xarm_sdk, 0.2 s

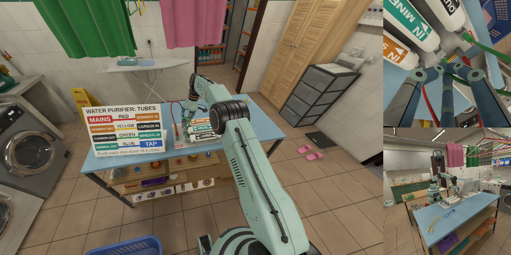R 638 103 133, -15 28 -95, -36 88 31, 1, tips 0 -7 148, 5 3 147, -11 8 148. Base. Head -12 46. Camera 51 194 686, 68 -14 -72, -20 -98 0
arm.set_servo_cartesian([638.5, 103.2, 133.2, 161.7, -2.0, -157.1])
arm.set_gripper_position(6)
arm.move_thumb(0.0, -6.6, 148.2)
arm.move_index(4.9, 3.3, 146.9)
arm.move_middle(-10.6, 7.6, 147.9)
base.move(0.0, 0.0, 0.0)
head.move(-11.5, 45.8)

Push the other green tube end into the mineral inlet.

arm.set_servo_cartesian([637.9, 103.1, 133.1, 161.6, -2.0, -157.1])
arm.set_gripper_position(72)
arm.move_thumb(0.0, 12.6, 136.6)
arm.move_index(-14.8, -8.2, 132.0)
arm.move_middle(11.8, -6.6, 132.5)
base.move(0.1, -0.1, 0.0)
